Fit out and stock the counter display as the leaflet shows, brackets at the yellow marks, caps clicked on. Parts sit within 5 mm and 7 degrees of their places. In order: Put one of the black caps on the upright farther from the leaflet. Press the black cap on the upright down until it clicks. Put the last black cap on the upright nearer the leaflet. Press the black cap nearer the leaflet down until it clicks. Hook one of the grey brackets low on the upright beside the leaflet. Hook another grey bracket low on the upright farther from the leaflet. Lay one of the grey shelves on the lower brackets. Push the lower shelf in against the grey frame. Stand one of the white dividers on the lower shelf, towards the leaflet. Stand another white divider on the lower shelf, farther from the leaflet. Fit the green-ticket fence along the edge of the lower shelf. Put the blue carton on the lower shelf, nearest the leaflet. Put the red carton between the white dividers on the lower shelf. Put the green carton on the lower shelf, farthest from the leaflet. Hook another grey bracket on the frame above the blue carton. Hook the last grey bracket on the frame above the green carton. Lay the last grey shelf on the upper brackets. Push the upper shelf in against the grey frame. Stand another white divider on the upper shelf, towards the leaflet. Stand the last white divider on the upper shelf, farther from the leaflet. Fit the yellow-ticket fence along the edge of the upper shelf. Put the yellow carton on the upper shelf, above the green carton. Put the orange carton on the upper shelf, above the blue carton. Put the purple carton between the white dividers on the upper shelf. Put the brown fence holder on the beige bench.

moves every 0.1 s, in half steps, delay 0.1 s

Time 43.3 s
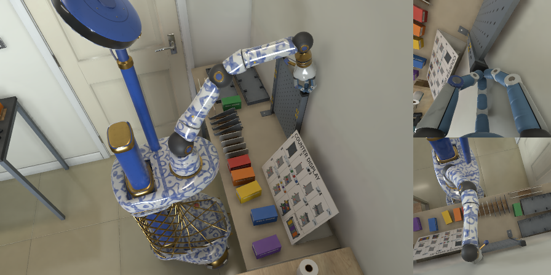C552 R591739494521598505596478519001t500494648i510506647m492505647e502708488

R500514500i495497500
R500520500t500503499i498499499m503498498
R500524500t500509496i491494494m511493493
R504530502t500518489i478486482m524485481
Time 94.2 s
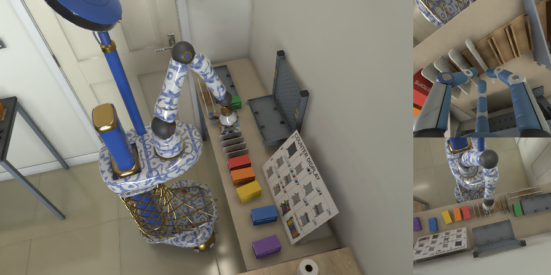C552 R510833518508600502573493568019t500482647i515509646m485509647e464699517

hold
hold
R496512498500498500500
R494526498
R496532500
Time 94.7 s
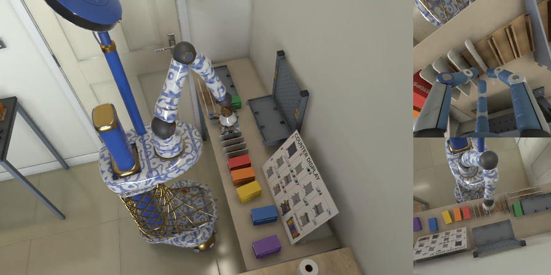C552 R510834518509600502572492569019t500482647i515509646m485509647e466700516

R498530500
R498526500
R498522500
hold
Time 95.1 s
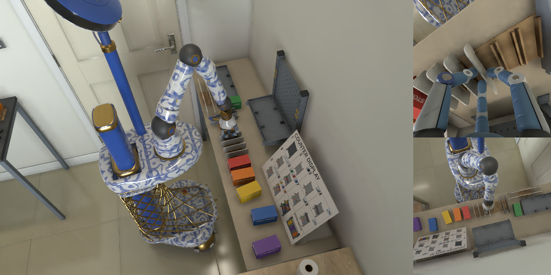C552 R509841518509600502572493569019t500482647i515509646m485509647e472703516

R500504500
hold
Rt500505500i496498500m504498500
hold
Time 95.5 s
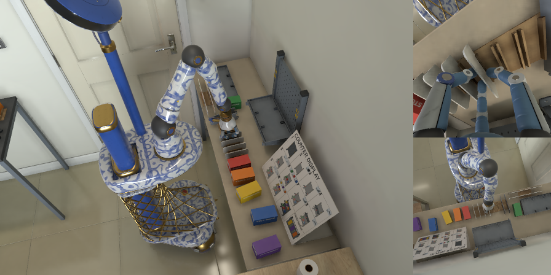C552 R509842518509600502572492569019t500482647i515509646m485509647e474704516

Rt500505500i496497500m505497500
Rt500505500i496497500m505497500
Rt500505500i496497500m505497500
Rt500505500i496498500m505497500
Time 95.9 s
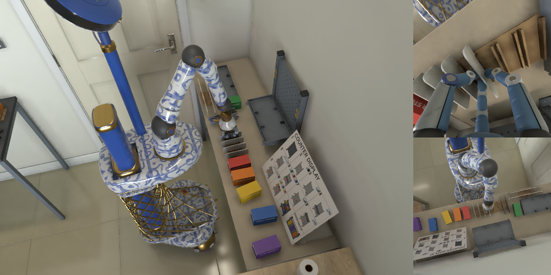C552 R509842518509600502572492569008t500488647i511506647m490506647e474704516

Rt500500499i500500499m505497500
Rt500504497i493496496m506497496
Rt500512493i483490489m515492489
Rt500519489i475486482m523488481
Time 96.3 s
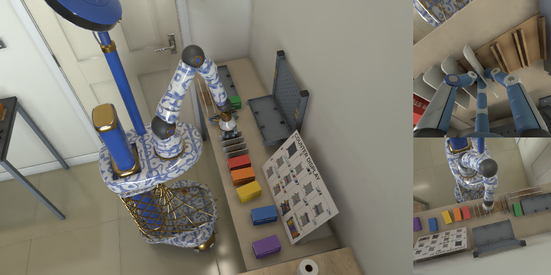C552 R509842518509600502572492569003t500490646i510506647m493503647e474704516

R500490500t500520488i474485480m524487480
R500474500
R502456498e454478509
R504442494
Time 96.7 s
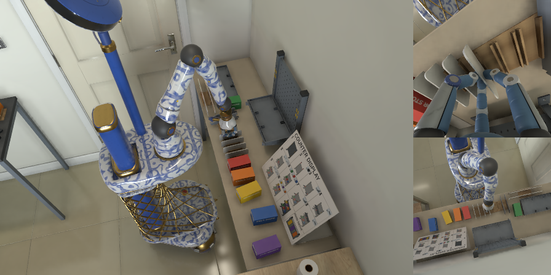C552 R509840518509600502572492569000t500493645i508505646m495502645e472703516

R512428486500500502500
R522418474
R529410465498502502500
R533408463498502502500
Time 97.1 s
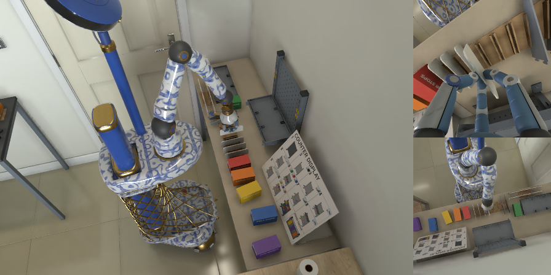C552 R512826515508600503572493569000t500493645i508505646m495502645e461696513

R539410463498502504500
R551414467
R568426477498500502500
R584442488498500502500e532518521
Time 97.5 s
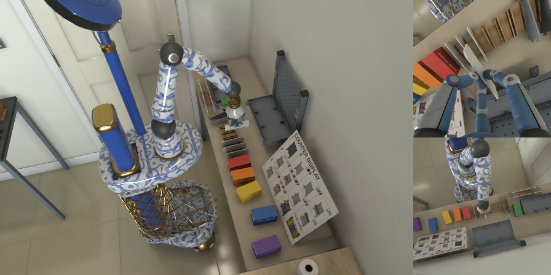C552 R520807508506600502573494568000t500493645i508505646m495502645e455691505

R596462500498502504500
R602480512
R604492518498502502500
R606498520
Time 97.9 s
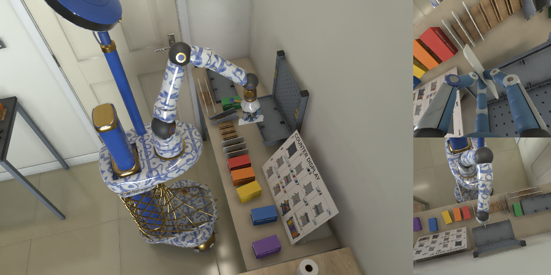C552 R538798507503600501574497567000t500493645i508505646m495502645e465697511

R596508520500500500500
R582520517502500500500
R558528513
R534532507e532534513
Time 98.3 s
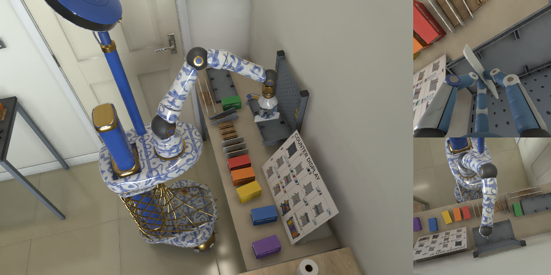C552 R558799511501600500574499567000t500493645i508505646m495502645e481708516

R514524504500500498500e514520512
R504512502
hold
hold
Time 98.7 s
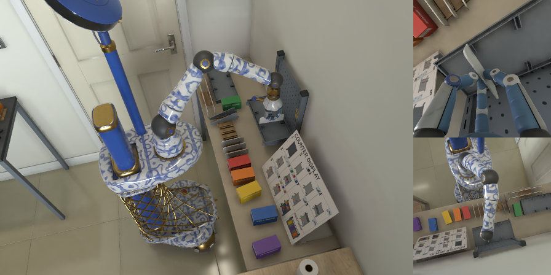C552 R563804512501600500574499567000t500493645i508505646m495502645e485713518

hold
R504506500504498502500
R508514498506498504500
R508516498506498504500
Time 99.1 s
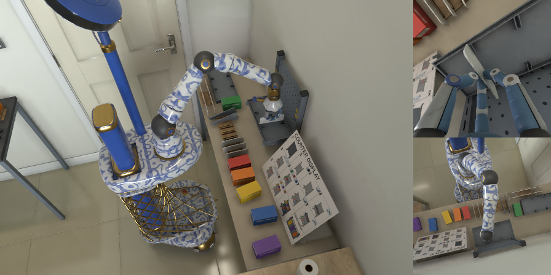C552 R563805512501600502574498567000t500493645i508505646m495502645e486714517

R506514500
R504514500
R506516500
R504512500502500496500
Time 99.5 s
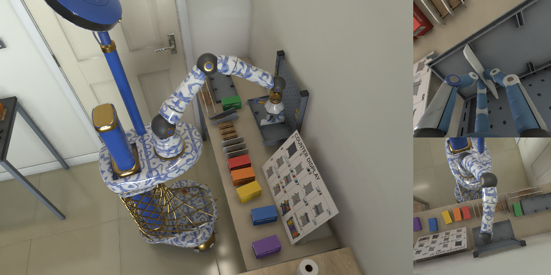C552 R564808512499600504574498568000t500493645i508505646m495502645e489716516

R500508500502500494500
R494504500502500492500
R496506500502500492500
R496506498502500492500
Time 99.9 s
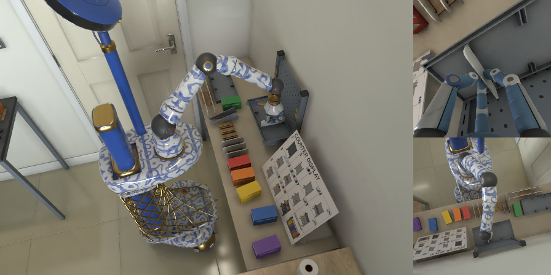C552 R564810512504600505573494568000t500493645i508505646m495502645e488715516

R496504498500500494500
R498502500500500496500
hold
hold
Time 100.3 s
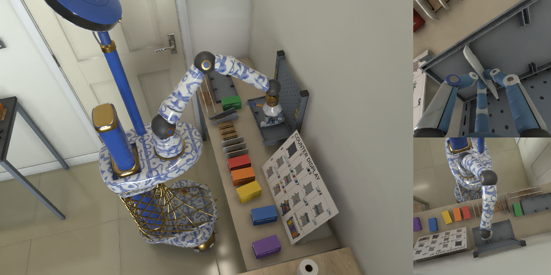C552 R564811512508600506573491568000t500493645i508505646m495502645e486713516

hold
Rt500514491i480488486m518490486
Rt500505497i493496496m507496496
Rt500499500i501500500m499500500
Rt500499500i501501500m499501500
Rt500499500i501501500m499501500
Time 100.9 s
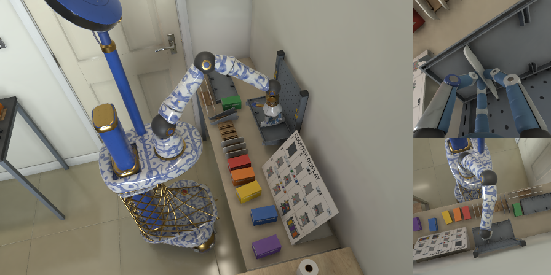C552 R564811512508600506573491568001t500492645i510506647m494503646e486713516

Rt500498499i501501499m499501499
Rt500495500i504502499m494503500
Rt500494500i505503499m494504500
Rt500495501i503502500
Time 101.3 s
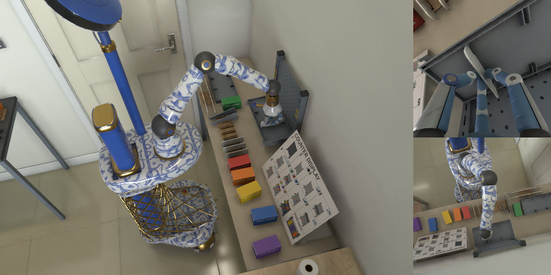C552 R564811512508600506573491568007t500489645i512507646m491504645e486713516

Rt500497501i501500501m497503501
R500496500t500498501
R498480500
R494462500t500498500i501500500m498501500
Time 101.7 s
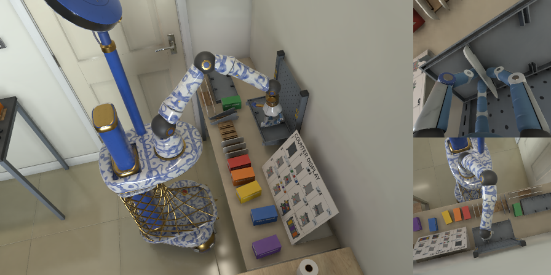C552 R564811512508600506573491568017t500484646i515509647m486508646e486713516

R468456501
R436460499t500499500
R408472498498500500500e424444493
R396490498e418446491
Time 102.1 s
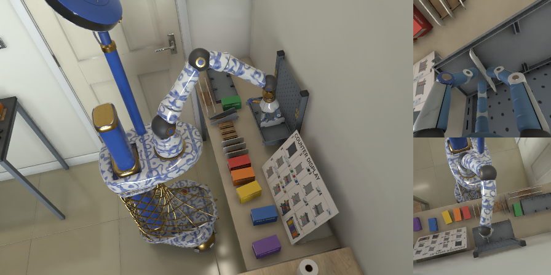C552 R558803512508600506573490568020t500482646i516509647m485509646e479706514

R396516496498500500500e430456487
R400538492496500500500
R406558490
R412570488
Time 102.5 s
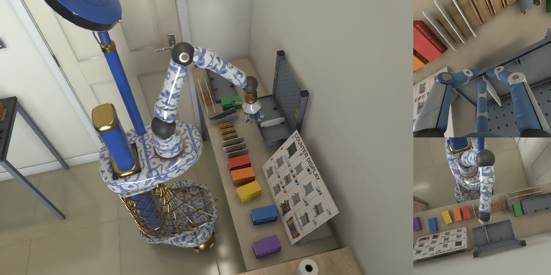C552 R536805511509599504573490568020t500482646i516509647m484509646e464697512

R418572485498500502500
R420572487
R432572491498500500500
R450572493
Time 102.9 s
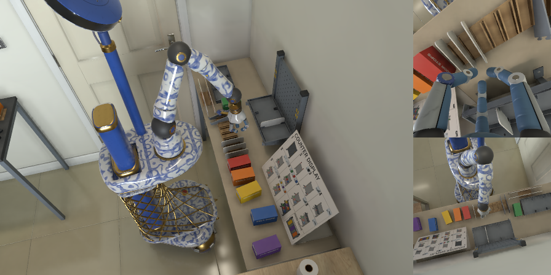C552 R519820509509600503573491568020t500482646i516509647m484509646e462695510

R474558494
R490540496e532518509
R498520500e516512508
Re506506504
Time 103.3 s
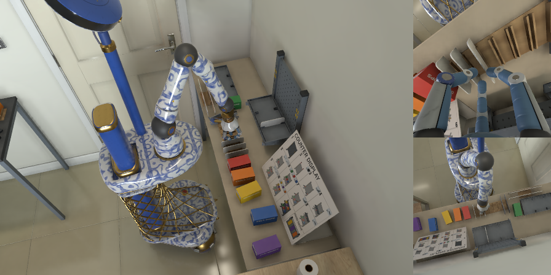C552 R512833508509600502573492568020t500482646i516509647m484509646e468698511

hold
hold
R500500500
hold
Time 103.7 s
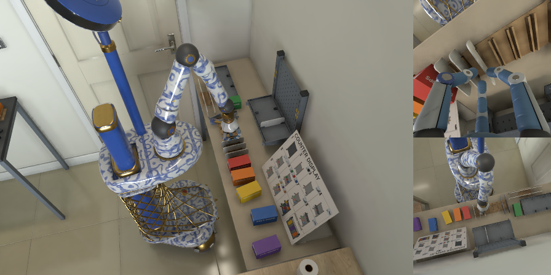C552 R512833508509600502573492568020t500482646i516509647m484509646e469699512

hold
R500502500
R500512500498498502500
R500524500
R498532500
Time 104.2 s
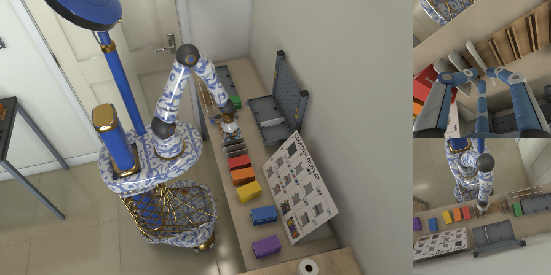C552 R512834508508600502572492568020t500482646i516509647m484509646e470700512

R500532500
R500526500
R500520500
hold
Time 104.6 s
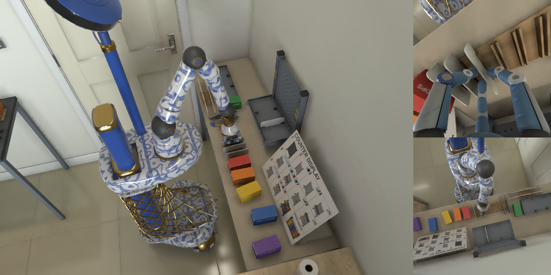C552 R512841508508600502572493569020t500482646i516509647m484509646e476703512

R500504500
hold
Rt500502500i497499500m502499500
Rt500505500i495498500m504498500
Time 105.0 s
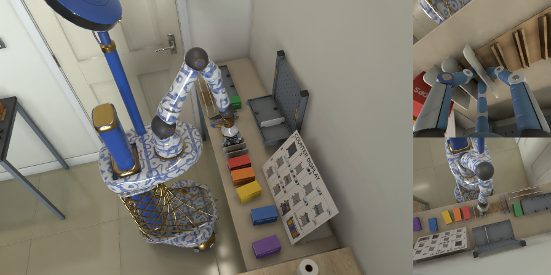C552 R512842508508600502572493569020t500482646i516509647m484509646e478704511

hold
Rt500505500i495497500m504498500
Rt500505500i495497500m504498500
Rt500505500i495497500m504498500
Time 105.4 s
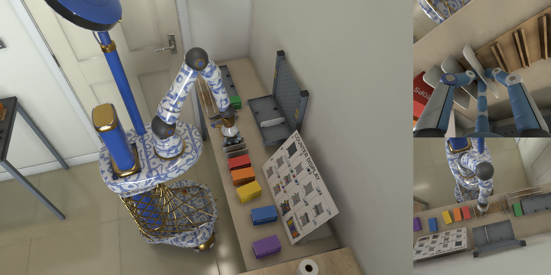C552 R512842508508600502572493569010t500487646i511507647m488507646e478704511

Rt500501500i499499499m504497500
Rt500499500m505497500
Rm505497500
Rt500502499i497499499m502499499
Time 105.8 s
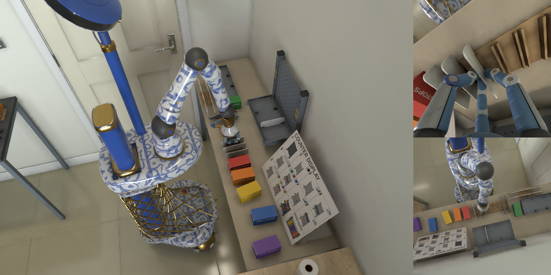C552 R512842508508600502572493569005t500489647i510506647m491504647e478704511

Rt500510495i487493493m510495493
Rt500517491i478488486m519490485
R500496500t500520487i473485479m525487479
R500482500t500519488m524487481
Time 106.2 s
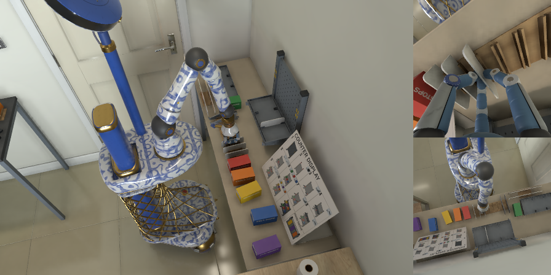C552 R512842508508600502572493569000t500492646i509505647m494502646e478704511

R500464500
R500448502
R504434506
R510418516
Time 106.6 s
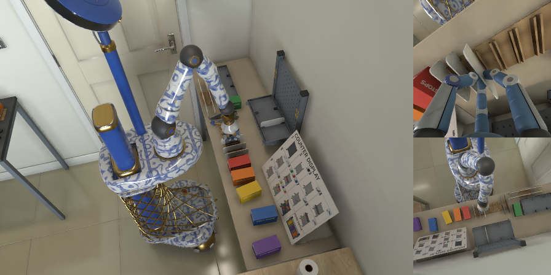C552 R512836508508600502572493569000t500493645i508505646m495502645e471700512

R514408526500502502500
R519402530
R523402532498500502500
R533406535498500504500
